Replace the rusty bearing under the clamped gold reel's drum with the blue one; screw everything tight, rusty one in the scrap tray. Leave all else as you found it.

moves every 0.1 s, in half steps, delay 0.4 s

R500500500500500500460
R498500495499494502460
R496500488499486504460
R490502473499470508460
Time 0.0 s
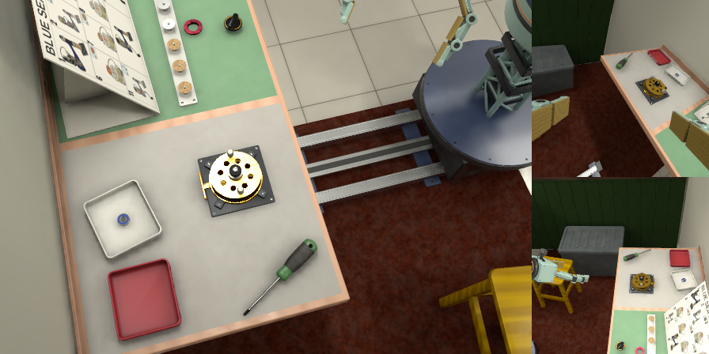C567 R561706405464569437408483535176e608531463

R487502459500454513460
R480504453500440517460
R481504451500434519460
R480504453501432522460
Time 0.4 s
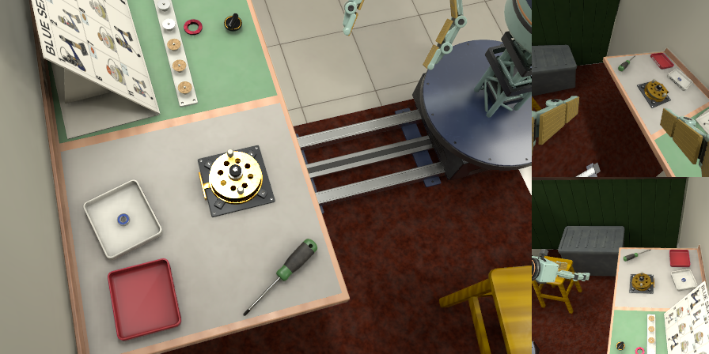C567 R561706403467568435406481528143e607532464

R482506454505432523466
R483506458506432525500
R485508459508434526500
R484508461510436527500
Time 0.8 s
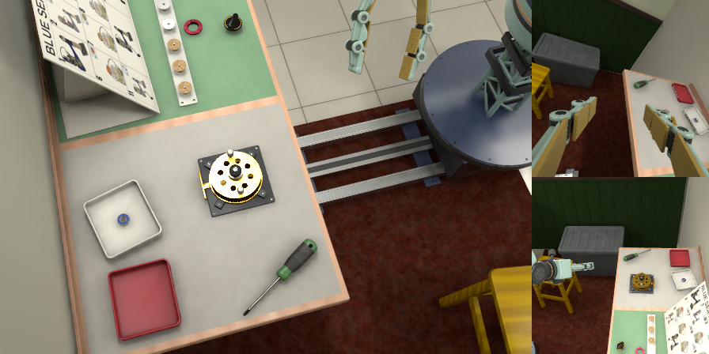C567 R557707393489566426406469487086e600537465

R486508461512436527500
R486506461511436529500
R485508463513438530500
R487510464515440529500
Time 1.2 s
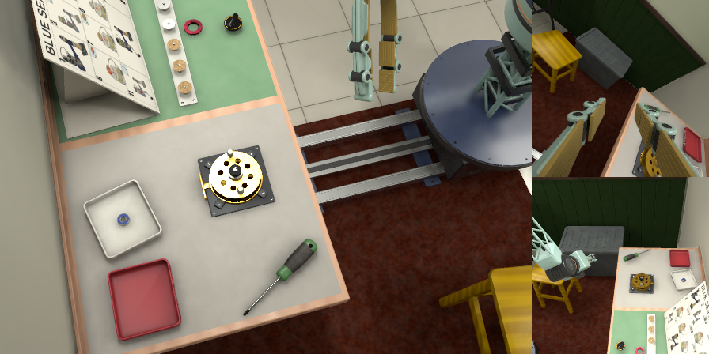C567 R553708384513571430431456442059e594543460

R487508464519440530500
R487508464521440531500
R486508466521438531500
R485512465521438531500
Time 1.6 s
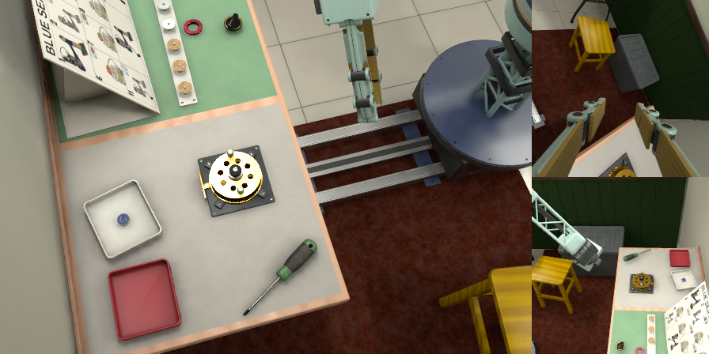C567 R550710377527580447475453415059e592547450

R486512466523440531500
R489512464526442530500
R489510464527440531500
R486512466530440529500
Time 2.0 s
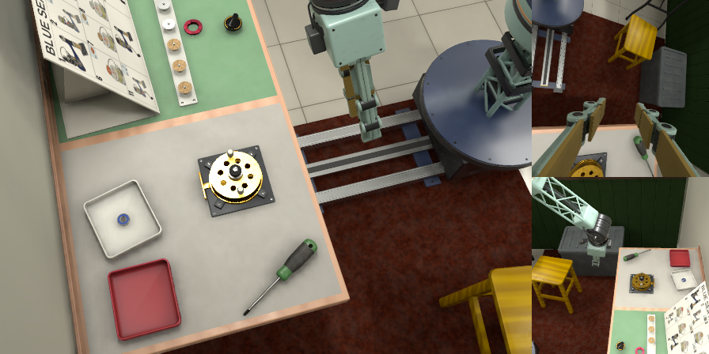C567 R547712369528592473525466410059e596550436

R486512468530440529500
R486514466530440529500
R488514466532440530500
R486514466534442531500
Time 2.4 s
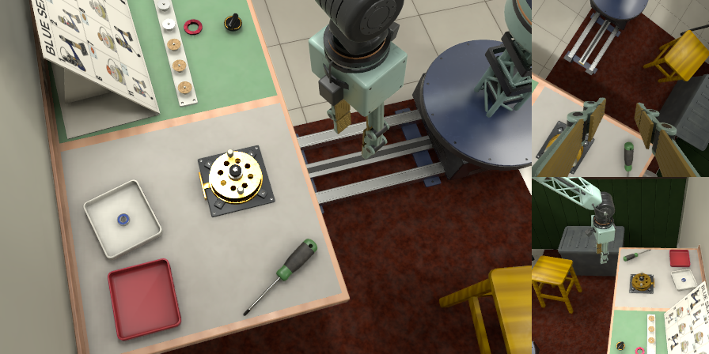C567 R544714362515599499567490426059e602553420

R488516466534442529500
R488514468535442527500
R488516468535440527500
R488516468535440527500
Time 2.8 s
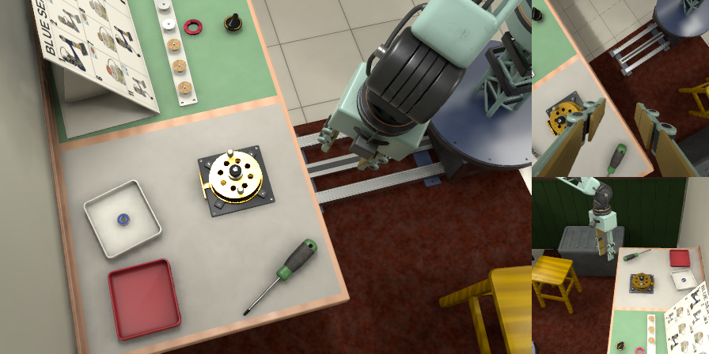C567 R541717355491597522591517463059e610558404

R490518469536440525500
R488518466536440525500
R490518469536440523500
R490520469536440523500
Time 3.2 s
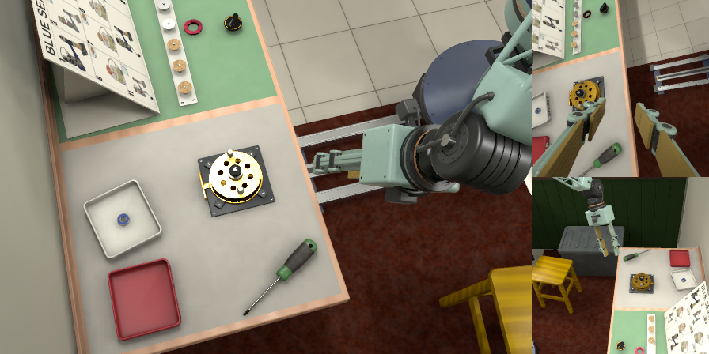C567 R537719348462586535592537510059e619564389

R488522468537440521500
R488524466536440519500
R488524468534438518500
R488524468532436517500
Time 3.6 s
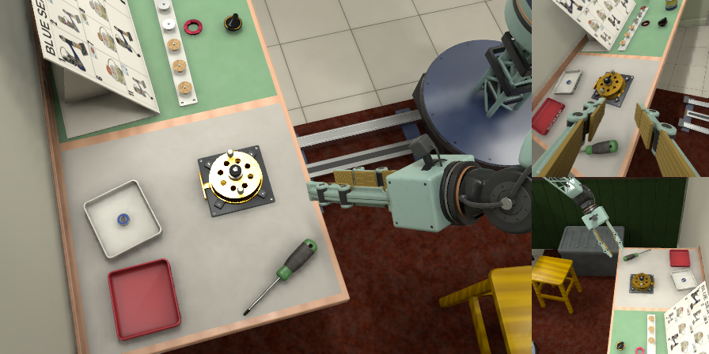C567 R534723341435569532572541557059e626571378

R486528466531436515500
R486528466528438512500
R486530468526438511500
R488532468523438508500
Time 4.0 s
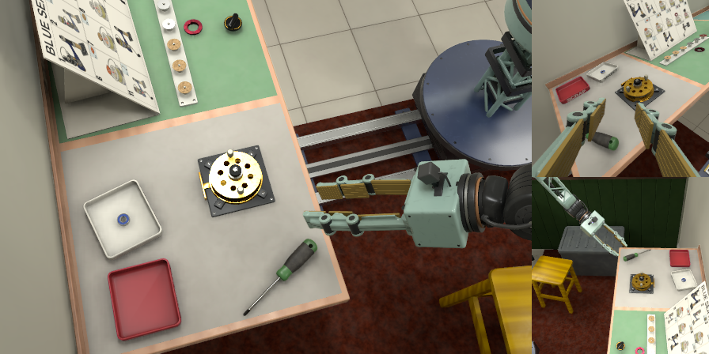C567 R531727333416553515534529590059e629578371

R487532470519442507500
R491526478513450505500
R493520485508464503500
R495512496504478499500
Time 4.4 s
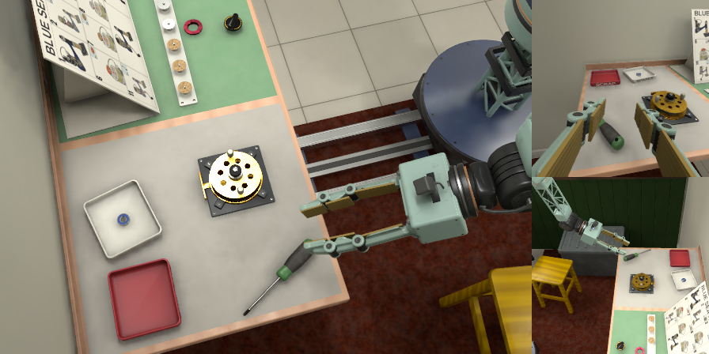C567 R528732324411544486489510599059e624583370

R497508501501490498500
R501502504
hold
hold
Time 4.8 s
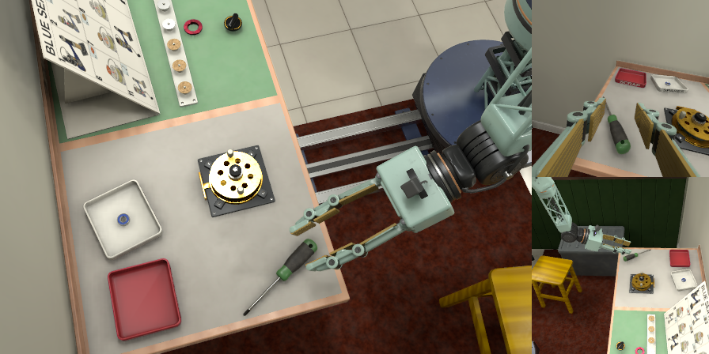C567 R526737319417543464460500592059e615586374

hold
R499502502
hold
R497502501
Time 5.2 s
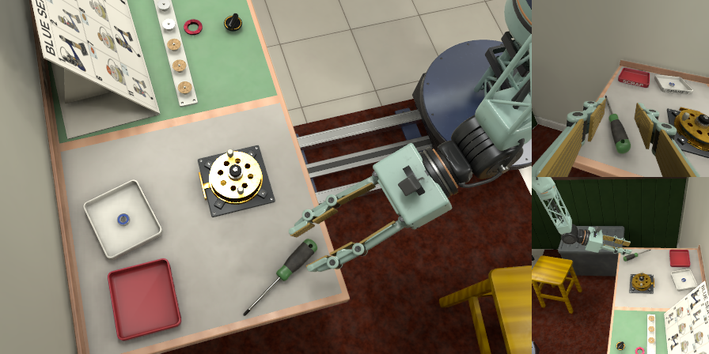C567 R526737319419544462458500591059e613586376

hold
hold
hold
R498506499498500506500
R496516499496500511500
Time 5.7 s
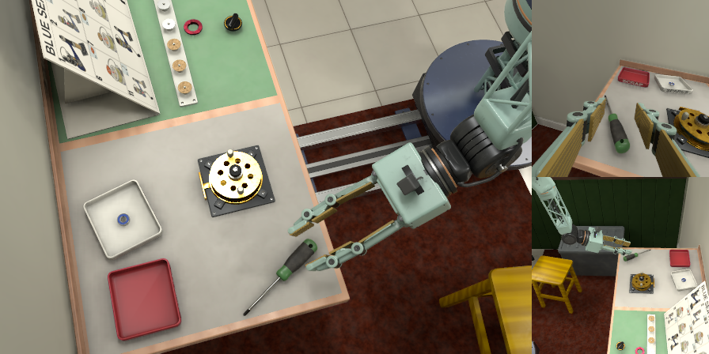C567 R526737319419544462458500591059e612586376

R490532499491500520500
R485540499486500529500
R485550499484500535500
R488550498483500536500
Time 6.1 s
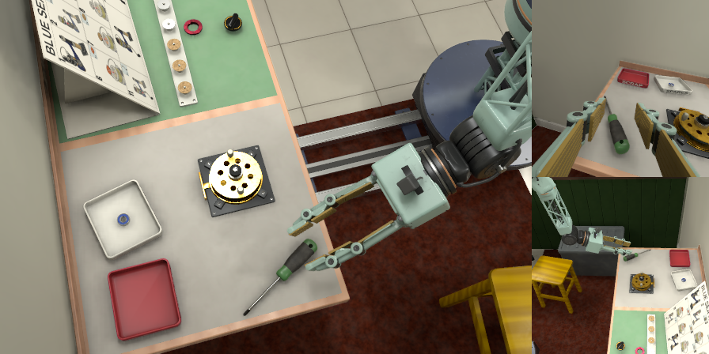C567 R525738319418542462458500591059e612587375

R492546499486500529500
R494542500491500520500
R497528501494500511500
R500520500
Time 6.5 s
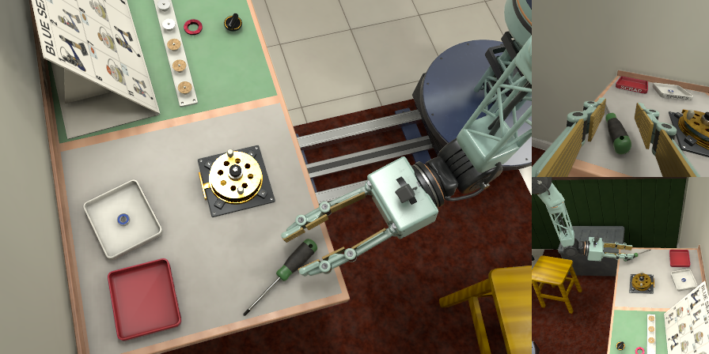C567 R522746319412523459458500591059e607606368

hold
hold
hold
R500500500500500500473
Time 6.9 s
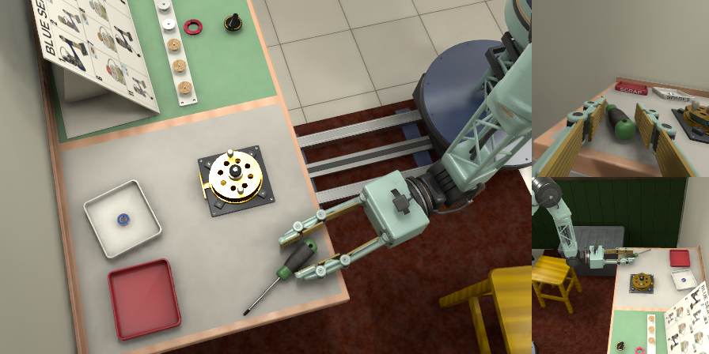C567 R521754319410510458458500591059e603627362

hold
hold
hold
hold
hold
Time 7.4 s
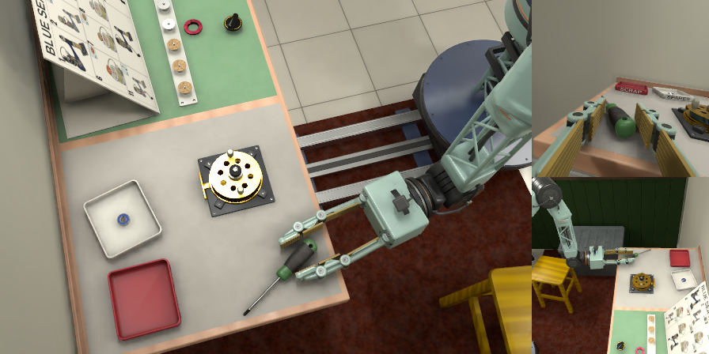C567 R522755319410510458458500591058e603628362

hold
hold
hold
hold
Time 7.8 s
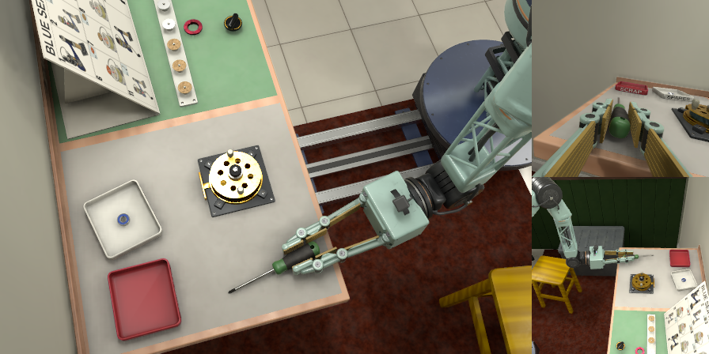C567 R522755319410510458458500591032e603628362

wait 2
R500502500500498500500
R502506501500496500500
R502508501500494500500
R503508499
R500504500
R500500500499498502500
R500498500
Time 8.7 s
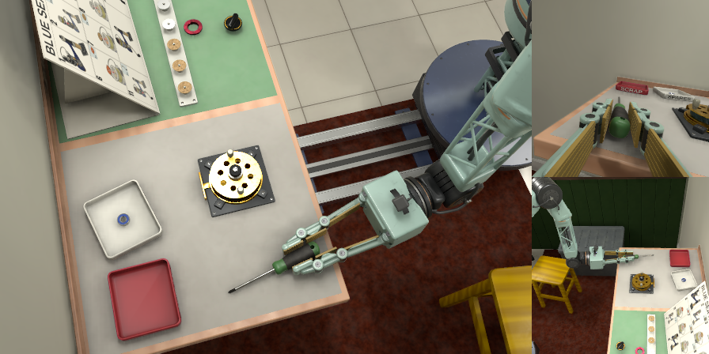C567 R522755319410510457457500590032e603629362

R501500498500500500468
R501500498
hold
hold
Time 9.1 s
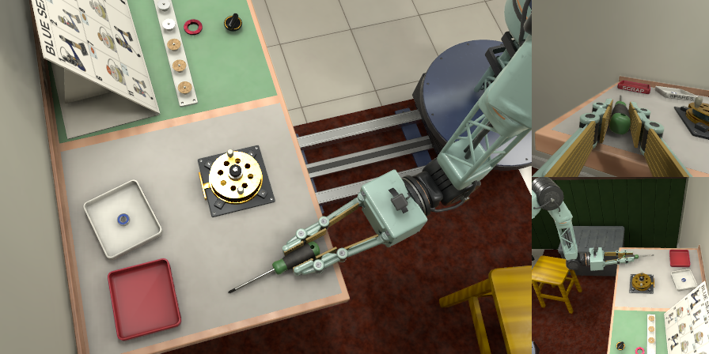C567 R522756319411509455455500589032e601630363

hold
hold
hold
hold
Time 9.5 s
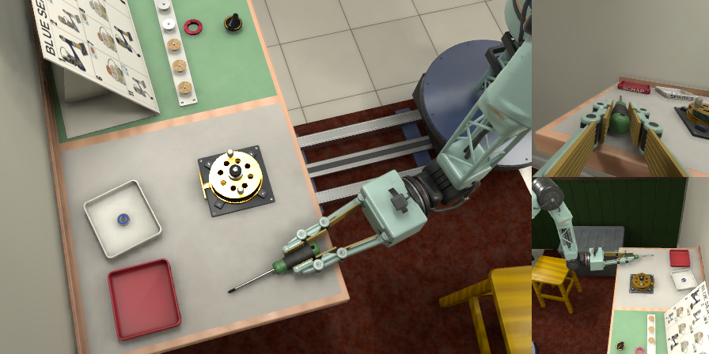C567 R522756319411509455455500589029e601630363

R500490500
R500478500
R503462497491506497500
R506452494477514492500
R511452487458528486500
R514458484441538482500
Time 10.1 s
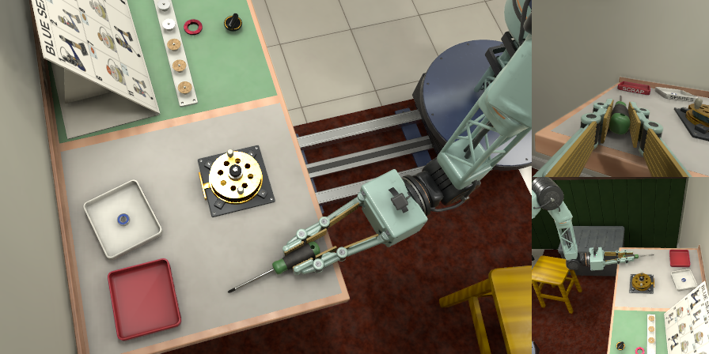C567 R522755319411509455455500589029e601630363

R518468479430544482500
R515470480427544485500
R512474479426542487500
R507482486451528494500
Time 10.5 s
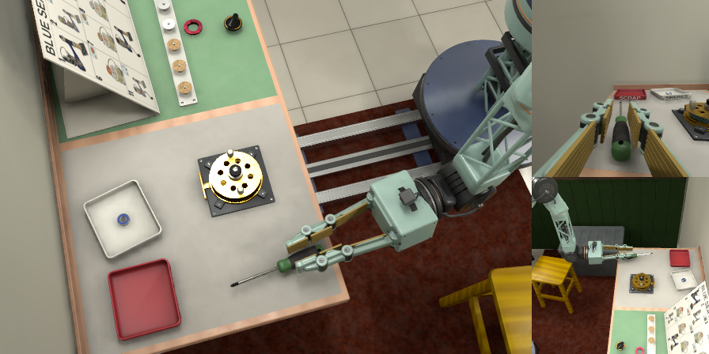C567 R523745317407508464466523591031e608622361

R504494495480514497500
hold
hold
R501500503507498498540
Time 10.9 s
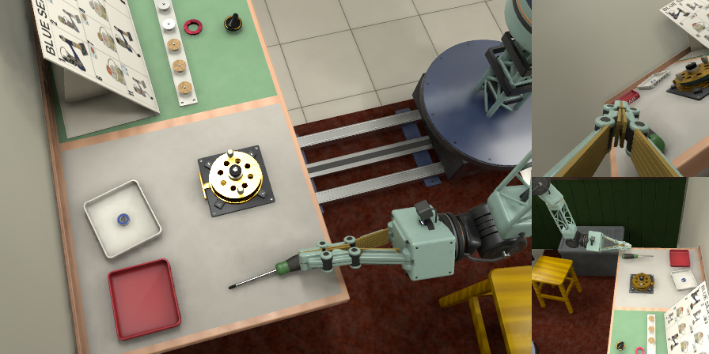C567 R526739313401505488495569572000e623621352

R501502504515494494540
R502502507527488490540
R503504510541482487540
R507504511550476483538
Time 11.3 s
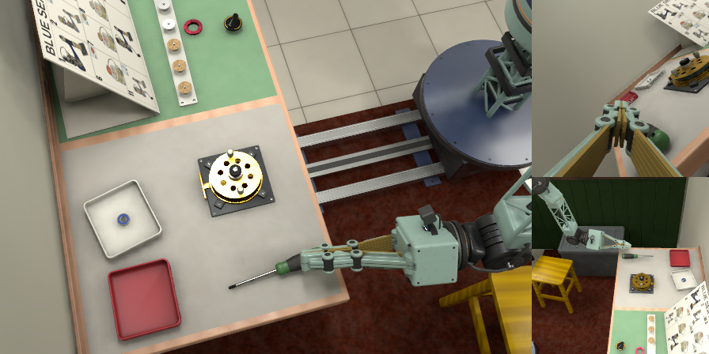C567 R526739313401506491498571570000e625621351

R506504513553472482500
R506504515553470482500
R506506515554470485500
R506504513549470485500
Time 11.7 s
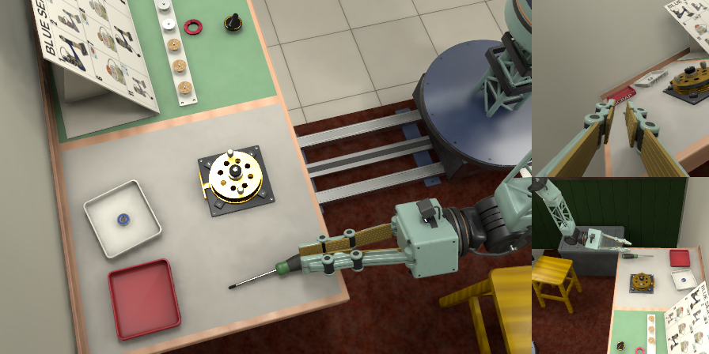C567 R527740314403515484494553584029e624615354

R505504510544472488500
R503502510533478490500
R502502505519486494500
R501502504508492496500
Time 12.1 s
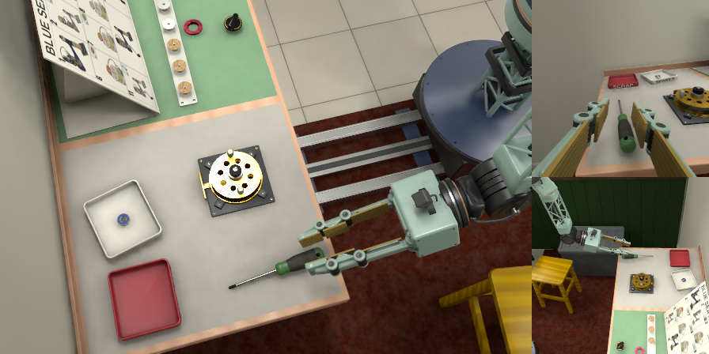C567 R528741317409533473479519596046e620600362

hold
R500500500501500498500
hold
hold
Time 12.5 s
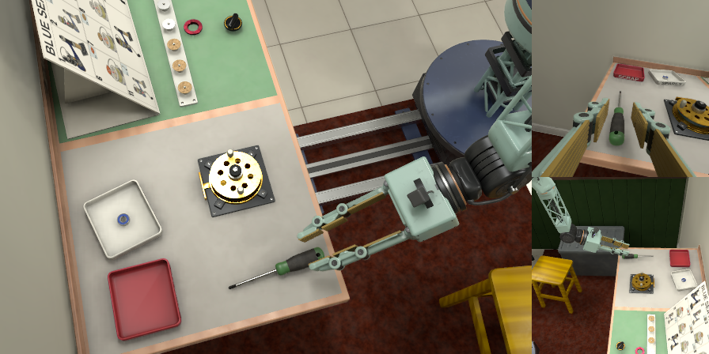C567 R529742319415543469466500594046e617591369

R497506497499500504500
R495510496497500509500
R489520496494500517500
R485526495489502526500
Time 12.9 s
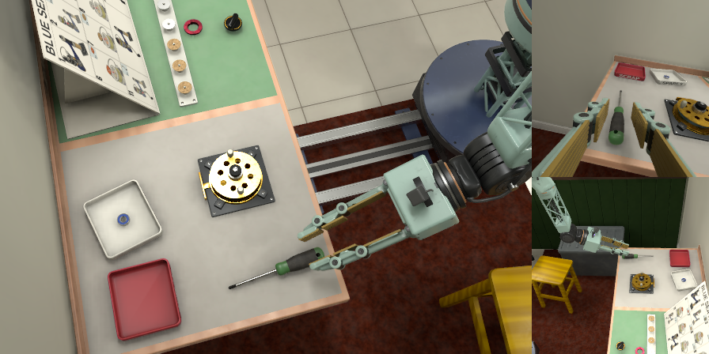C567 R529741319416544469465500594046e617590370

R484534492489502532500
R484534492488500534500
R485532495490500530500
R489532496490500524500
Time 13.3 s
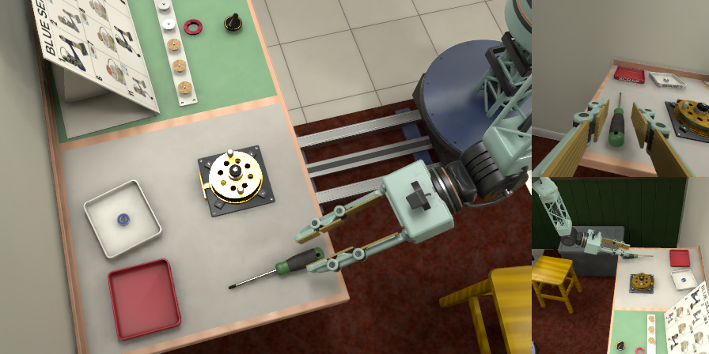C567 R527744318413537468466500594046e615596367

R495530496494500517500
R498526499496500511500
R499520502
R500512500
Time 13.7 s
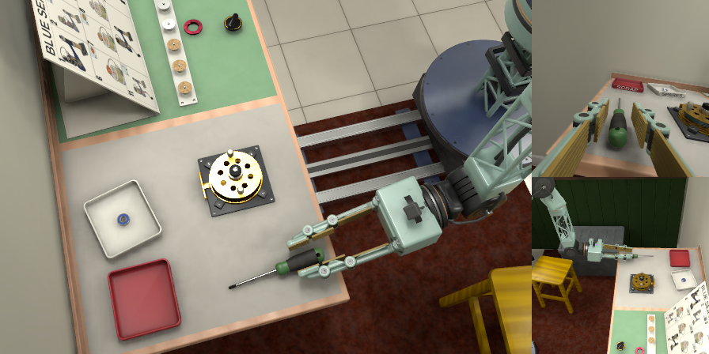C567 R524751317407516467466500594046e612618360

R498504499
R500502500
R499500502500500500460
R500500500500500500460
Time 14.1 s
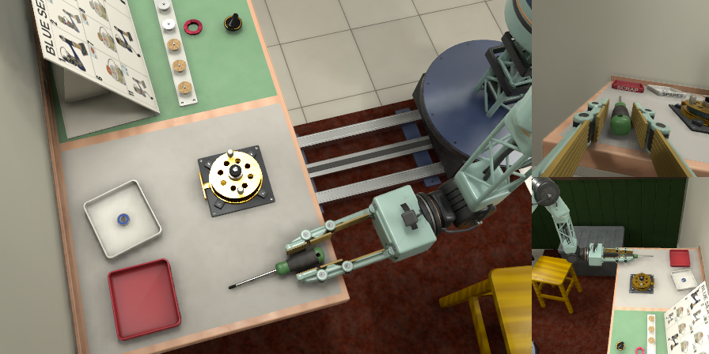C567 R523756317406509467466500594046e610630357

R500500500500500500460
R500500500501500498460
R500500500500500500467
R500500500500500500500
